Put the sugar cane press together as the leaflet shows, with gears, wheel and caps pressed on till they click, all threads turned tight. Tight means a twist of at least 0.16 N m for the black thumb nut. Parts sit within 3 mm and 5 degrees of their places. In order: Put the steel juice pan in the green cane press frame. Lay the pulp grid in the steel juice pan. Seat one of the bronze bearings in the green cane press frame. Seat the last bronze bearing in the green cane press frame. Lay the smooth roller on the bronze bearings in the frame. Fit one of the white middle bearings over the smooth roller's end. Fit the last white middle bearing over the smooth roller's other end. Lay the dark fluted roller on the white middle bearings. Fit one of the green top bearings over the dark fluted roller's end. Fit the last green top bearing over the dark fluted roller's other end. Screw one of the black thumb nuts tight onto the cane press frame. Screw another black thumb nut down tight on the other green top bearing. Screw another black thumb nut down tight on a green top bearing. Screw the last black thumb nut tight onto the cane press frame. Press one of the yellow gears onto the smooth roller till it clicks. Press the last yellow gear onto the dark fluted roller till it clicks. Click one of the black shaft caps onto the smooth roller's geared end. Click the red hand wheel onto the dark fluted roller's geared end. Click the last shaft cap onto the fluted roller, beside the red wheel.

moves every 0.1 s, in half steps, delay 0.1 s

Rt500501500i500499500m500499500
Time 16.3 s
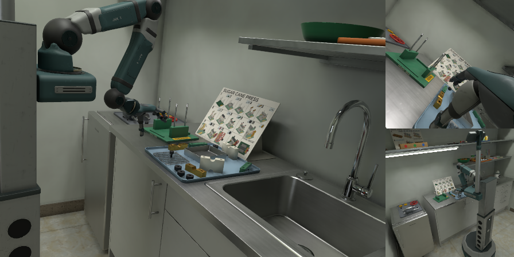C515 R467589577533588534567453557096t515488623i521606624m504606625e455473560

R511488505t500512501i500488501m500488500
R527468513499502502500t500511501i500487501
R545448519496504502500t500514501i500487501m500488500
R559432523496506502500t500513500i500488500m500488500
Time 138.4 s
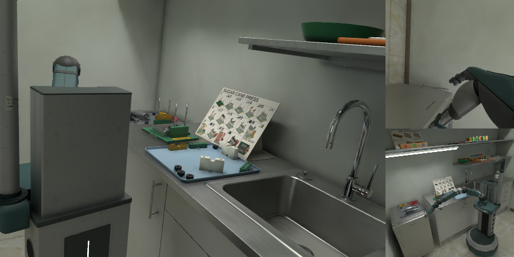C515 R349602678534576556415500552096t515488623i521601626m504607626e384537555

R500500500
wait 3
Rm501499500
Ri498504498m500482499
Ri496504498m501456487
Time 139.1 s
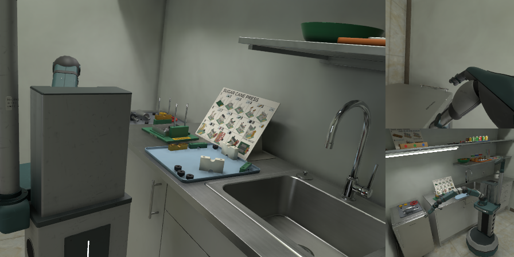C515 R349602678534576556415500552096t515488623i521601626m504606626e384537555

Ri495504498m501443463
Ri496504498m502459455
Rm501480467
Rm501495486
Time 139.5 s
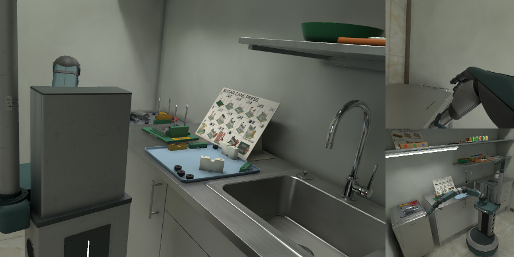C515 R349602678534576556415500552072t515488623i516601625m505549593e384537555

Rm501498493
Rm500500494
Rm500500496
hold
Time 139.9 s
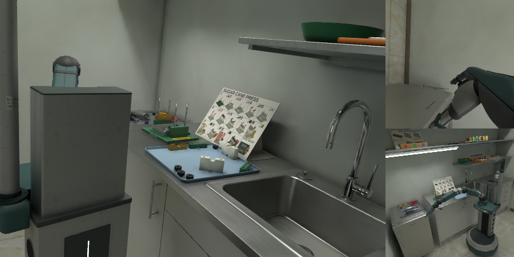C515 R349602678534576556415500552070t515488623i515601625m506544576e384537555

hold
hold
B495500498
B487500494
B477500492
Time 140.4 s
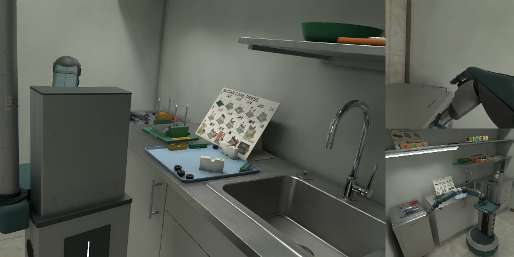C515 R352602678535576555415500553070t515488623i515601625m506544574e385537554

B469500493
B461500491
B454500487
B447500483
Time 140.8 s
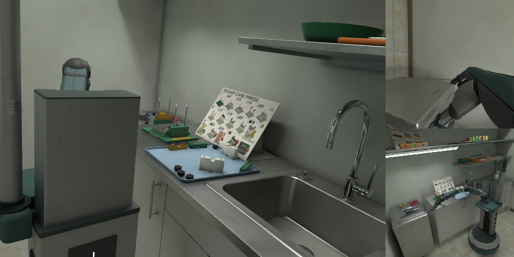C515 R371602670537576554418500557070t515488623i515601625m506544574e397537546

B442500480
R502498499 B437500476
B433500473
B431501471
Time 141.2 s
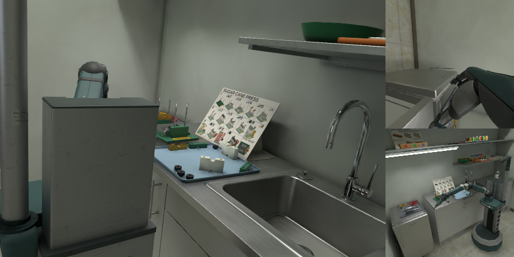C515 R401602652541576551422500562070t515488623i515601625m506544574e417537528

B429501469
B429501470
B430501470
R500500500 B432501469
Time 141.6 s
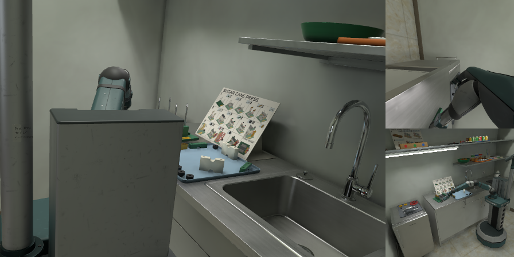C515 R436602629545576548428500569070t515488623i515601625m506544574e441537505

B434501470
B438501472
B444501474
B450501477
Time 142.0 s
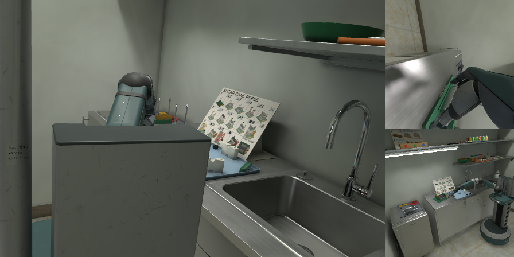C515 R467602606549576544434500575070t515488623i515601625m506544574e461537481

B457500481
B465500485
R496502502 B473500487
B482500490
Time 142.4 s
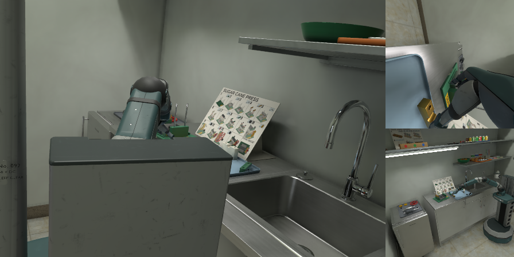C515 R485602590551576541438500578070t515488623i515601625m506544574e474537464

B491500495
hold
hold
hold
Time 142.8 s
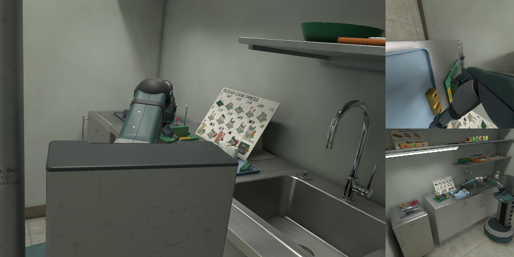C515 R488602586551576540439500579070t515488623i515601625m506544574e477537459

R501498499
hold
hold
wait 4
E508498
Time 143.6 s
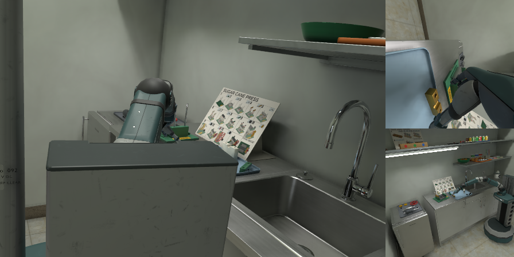C515 R488602586552576540439500579070t515488623i515601625m506544574e477537459

E532491
E565482
E596473
E613468
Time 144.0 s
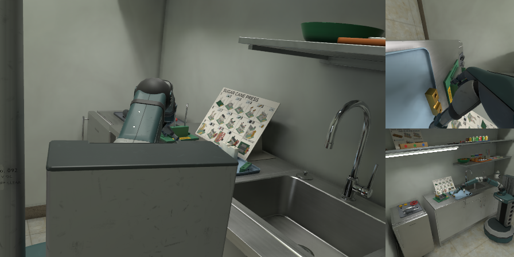C515 R488602586552576540439500579070t515488623i515601625m506544574e477537459

E611469
E589475
E555485
hold
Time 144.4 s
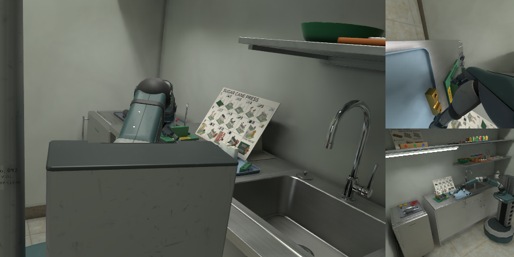C515 R488602586552576540439500579070t515488623i515601625m506544574e477537459

hold
hold
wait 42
R498500498t500506501i500498500
R495500495500498500500t500516501i500489500
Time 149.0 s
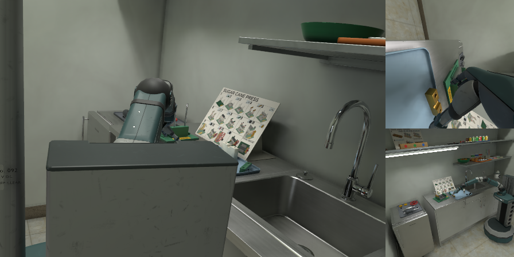C515 R488602586552576540439500579070t515488623i515601625m506544574e477537459

Rt500516501
Rt500513500
R500502500500500500500t500512500i500492499
Rt500513500i500488500
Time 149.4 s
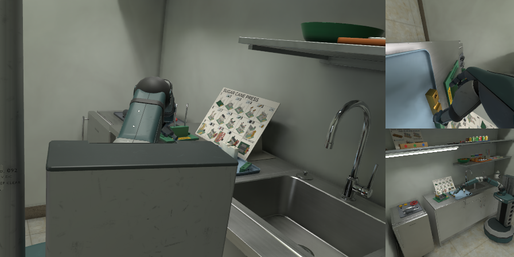C515 R488602586552575541438500579048t516504624i515590625m506544574e477536459

R500500500t500513500i500487500
Rt500503500i500497500
Rt501515498i501485498m500500498
Rt500501500i500496500m500499500
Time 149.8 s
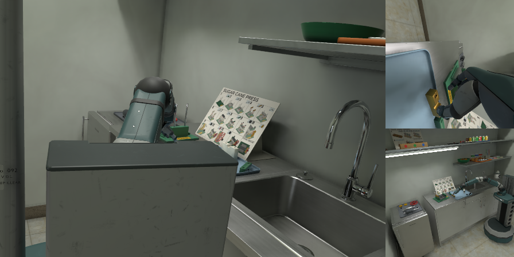C515 R488602586552575541438500579029t515517624i515578625m506544574e477536459

Rt500499500i500499500m500499500
R502502502t499496501i499504501m500500501
R514518510500502500500
R524534518
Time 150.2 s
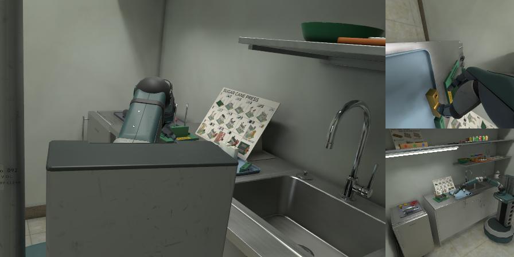C515 R488602586552575541438500579025t515519624i515574625m506543574e477536459

R528540521500504500500i500499500
R526536518
R521530515500502500500
R519526513500502500500
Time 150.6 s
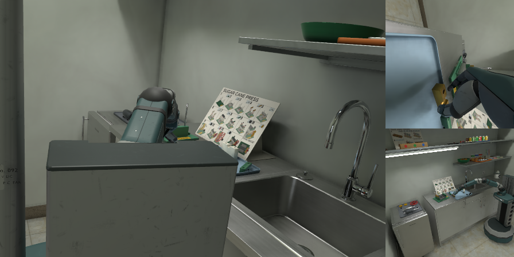C515 R493610590553576539440500580025t515519625i515575626m506543574e479544463

R512516508
hold
R502500500
hold
